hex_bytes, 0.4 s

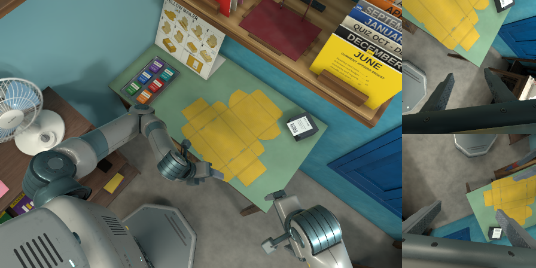R 222 781 26, 3 100 8, -33 -7 94, 128. L 43 1003 193, 50 87 3, 87 -50 5, 70. Base. Camera 1369, 0 94 35, 100 0 0

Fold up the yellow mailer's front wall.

6649B8B4066D710D8B000800800800800800800731800800800
